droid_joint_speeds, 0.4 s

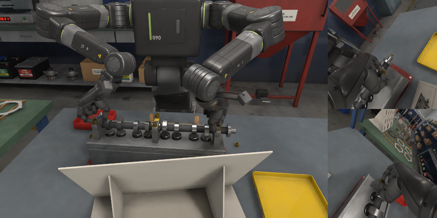R joints 98 25 -112 95 78 -104 153, 471 -189 160, 0 0 -100, 9 -100 0, 3, tips 17 33 106, 18 58 109, 7 45 63, -10 43 56, -22 42 51. L joints 95 21 -111 66 113 -109 -162, 467 201 158, 0 0 -100, 91 -43 0, 3, tips 18 -34 106, 18 -58 108, 7 -45 63, -10 -42 56, -22 -41 51. Torso joints 342. Base. Camera 1079 128 582, -86 -13 -50, -13 99 -2

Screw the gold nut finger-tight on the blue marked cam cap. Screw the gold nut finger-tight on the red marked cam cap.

[0.22, 0.42, -0.26, 0.70, -0.80, 0.77, -1.23, 0.89, 0.001, -0.015, 0.003, -0.001, 0.011, 0.000, 0.000, 0.000, 0.000, 0.000, 0.000, 0.000, 0.000, 0.000, 0.000, -0.10, 0.30, 0.17, -0.13, 0.60, 0.39, 1.35, 0.90, 0.000, 0.012, 0.000, -0.003, -0.012, -0.002, 0.000, 0.000, 0.000, 0.000, 0.000, 0.000, 0.000, 0.000, 0.000, 0.001, 0.000, 0.000, 0.000]
